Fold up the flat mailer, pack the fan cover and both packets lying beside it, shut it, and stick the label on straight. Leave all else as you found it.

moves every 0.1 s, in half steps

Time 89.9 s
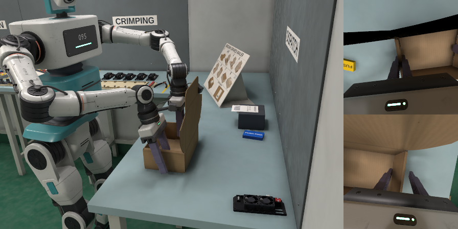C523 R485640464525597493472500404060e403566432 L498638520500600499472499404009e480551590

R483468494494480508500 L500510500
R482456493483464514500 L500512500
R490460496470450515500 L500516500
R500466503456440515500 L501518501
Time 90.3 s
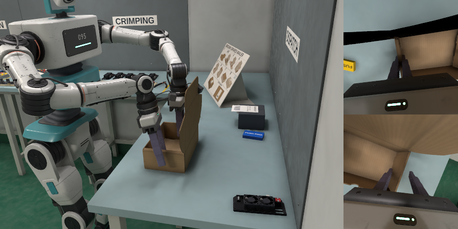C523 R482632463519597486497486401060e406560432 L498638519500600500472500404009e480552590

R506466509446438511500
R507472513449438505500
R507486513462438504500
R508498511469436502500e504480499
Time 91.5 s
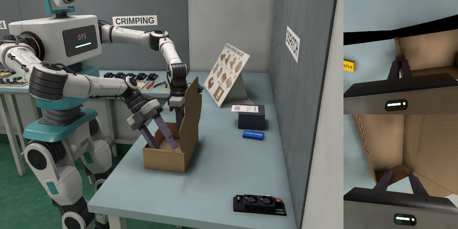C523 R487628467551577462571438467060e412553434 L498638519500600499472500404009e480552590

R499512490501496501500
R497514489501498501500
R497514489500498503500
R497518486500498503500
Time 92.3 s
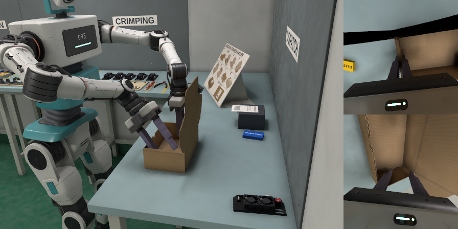C523 R487629467554576464571436472061e409553432 L498638519500600499472499404009e480552589

R496534484
R496534484
hold
R490530484
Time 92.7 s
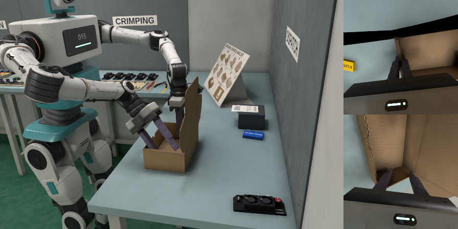C523 R487630467555575464571435473062e410554433 L498638519500600499472499404009e480552589

hold
hold
R490520482
R490512482504504510500
R493506482504506507500
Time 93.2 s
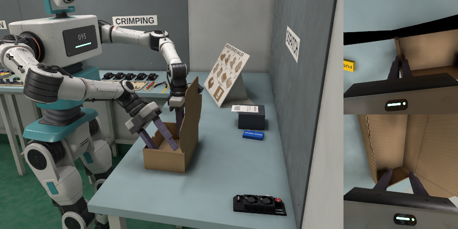C523 R487629467554576465572436473061e409553432 L498638519500600499472499404009e480552589

R495500480503508506500
R497498483
R499500484
R497502486
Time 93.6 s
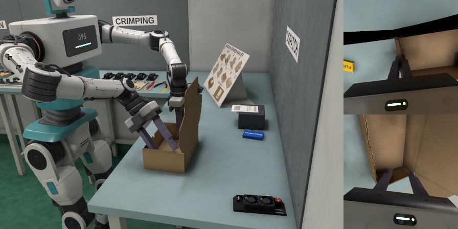C523 R486628466553578465572438470060e409552431 L498638519500600499472499404009e480552590

R497506486499502501500
R497510486
R499512484
R499510484499502504500
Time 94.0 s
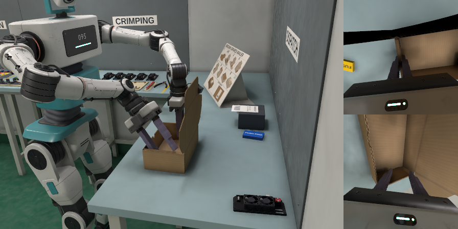C523 R486629465553578466572437471060e408552431 L498638519500600499472499404009e480552589

hold
hold
R496516484499502501500
R495520483
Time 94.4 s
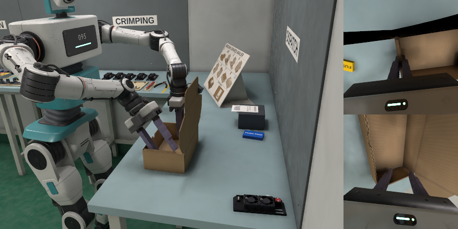C523 R486629465554578467573438471060e408552431 L498638519500600499472499404009e480552589

R495524480497502503500
R495530480
R493532479497502506500
R492536477
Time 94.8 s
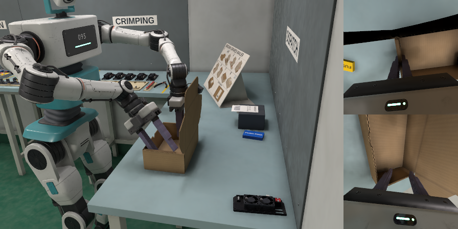C523 R486629466555577467572436472060e407553431 L498638519500600499472499404009e479552589

R493536476499502507500
hold
R493536476
hold
hold
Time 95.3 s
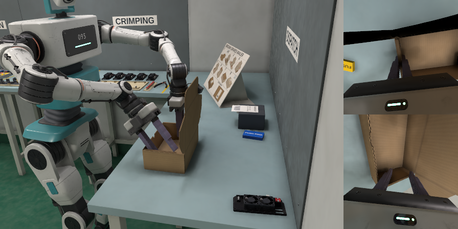C523 R486629465556576467571435473061e407553431 L498638519500600499472499404009e479552589

R495526483500506508500 L501514507
R494518489 L501510504
R496508496500506508500 L501506501
R499502499 L500502500
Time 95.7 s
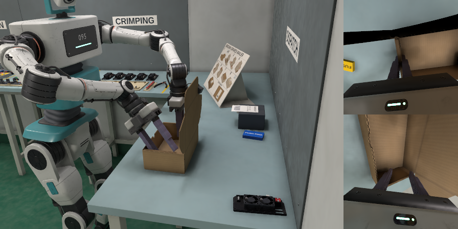C523 R486629466554577465572437472060e408553431 L498638519500600499472500404009e480552589

R499502501e508486503
Re504492501
hold
hold
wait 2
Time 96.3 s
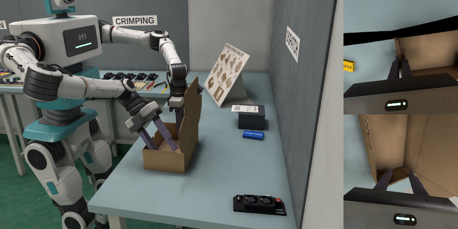C523 R486629466552578465573438471060e409552432 L498638519500600500472500404009e480552589

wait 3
R500502500501500501506 L500502500501500501517
hold
hold
R501502499
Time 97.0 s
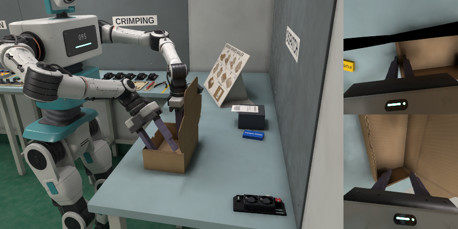C523 R486629466552578465573438471066e409552432 L498638519500600500472500404026e480552589

hold
L499500499
R501486504 L499476499
R506460514 L500434500
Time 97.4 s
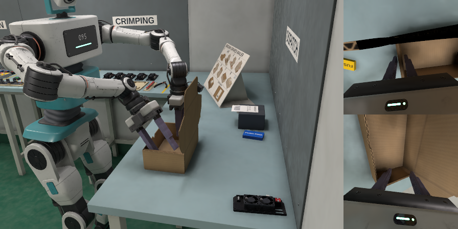C523 R486627466552578465573438470066e409552432 L498634519500600500472500404026e480551589

R504436518 L490406507
R501424513 L474400520
R496428499 L454424533
R489444483 L436462546
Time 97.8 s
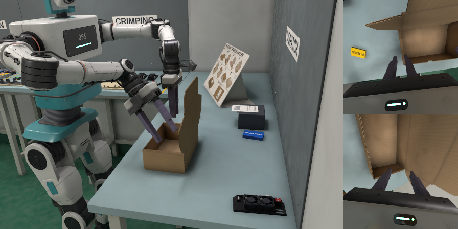C523 R486612468552578465573438471066e410545431 L491616524500600500472500404026e482540597

R476466456503506500500 L443488542
R465490422509518497500 L471498522
R459506398516530493500e416498454
R455512388521542490500
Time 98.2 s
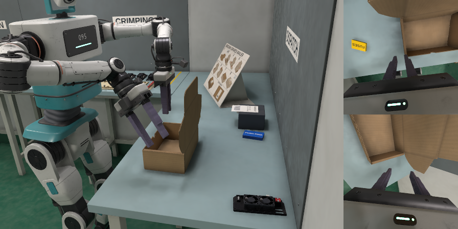C523 R478610449549580464564439453066e396542423 L485615528500600500472500404026e482539603

R453510389524550490500
R452510391527552490500
R453510389527552490500
R453510389526552489500
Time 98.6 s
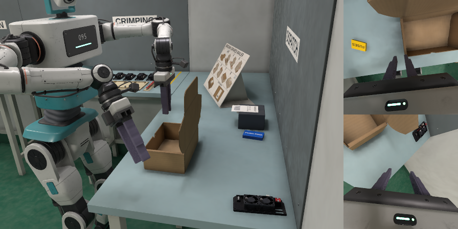C523 R468612425540584463535449421066e376544417 L485615528500600500472500404026e482539603

R453510392524552490500
R453510392526552492500e445492495
R453510392527552490500
R453508392526552489500
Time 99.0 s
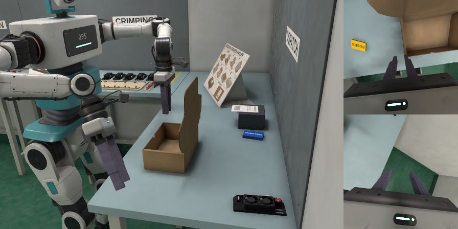C523 R457614401532589466496466406066e363543415 L485615528499600500472500404026e482539603

R453510392526550489500
R454508393526550489500
R456508395524550490500
R456508395524550490500
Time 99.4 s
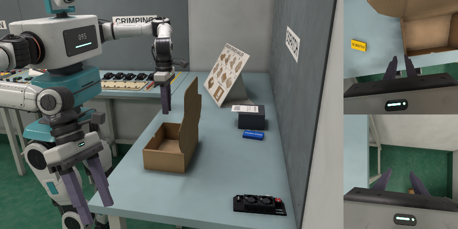C523 R447616377527592473457487411066e357543416 L485615528500600500472500404026e482539603

R460508405523546492500
R464508418518540493500
R477504442511528494500
R489502474506514497500
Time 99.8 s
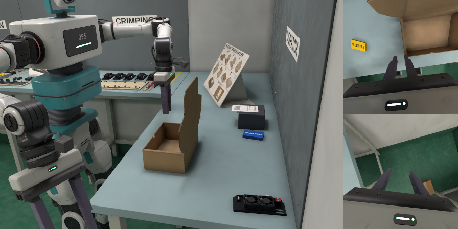C523 R440617362526594479435500424066e360544415 L485615528500600500472500404026e482539603

hold
R500500500
hold
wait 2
L499498499
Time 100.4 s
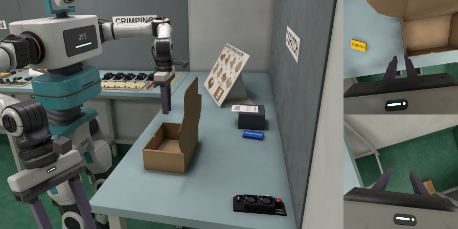C523 R440617362526594478435500424066e360544415 L485615528500600500472500404026e482539603

R500498500
hold
hold
hold
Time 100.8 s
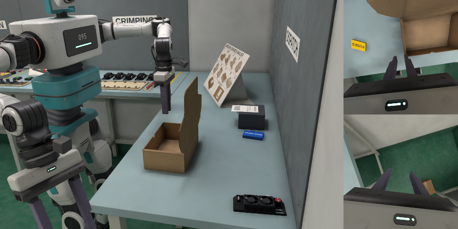C523 R440617362526594478435500424066e360544415 L485615528500600500472500404026e482539602

B501500504
B503500514
B506500527
L503502503 B509500541
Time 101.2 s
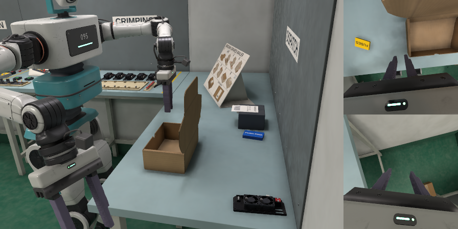C523 R453617365527594480439501420066e367544415 L488615534500600500478500403026e481539606

R504502501 B511501553
R504500501 B513501562
R503498503 B514501568
B515501572
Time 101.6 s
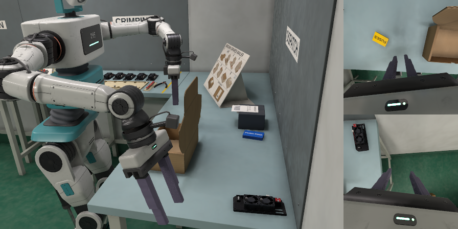C523 R495617384530594486456501410066e398544415 L495615556500600500497500400026e475539625

R500500500 B515501571
R500500500 B514501568
B512501561
B511501552
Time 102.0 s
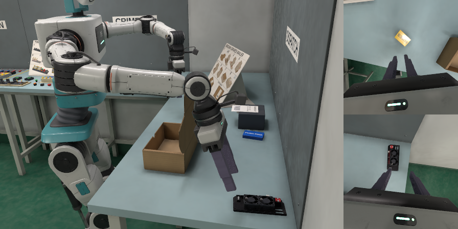C523 R532617411532594492475500403066e433544422 L498615579499600500517500402026e464539643

B509500541
R497500497 B506500528
B502500513
R496500496 L500498497
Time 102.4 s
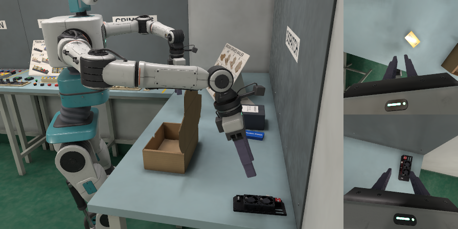C523 R544617421533594494482500402066e447544427 L498615587499600500524500403026e458539650

R497500497
hold
hold
hold
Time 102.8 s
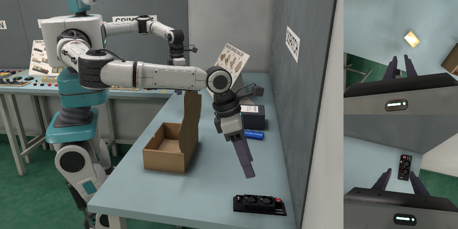C523 R543617421533594494482500402066e446544427 L498615587499600500524500403026e458539650

hold
R509514492500500500518 L509508492496460501540
R516528482 L520514483493418501540
R519538479 L526518480491404503540
